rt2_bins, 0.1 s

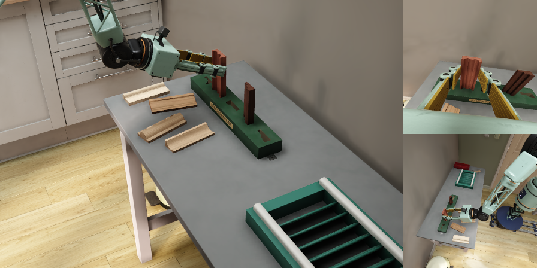R 937 507 148, 91 0 -41, 0 -100 0, 55. Camera 268 -766 968, 35 72 -60, 89 -45 -2

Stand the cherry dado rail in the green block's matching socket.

0 128 128 126 128 128 128 192
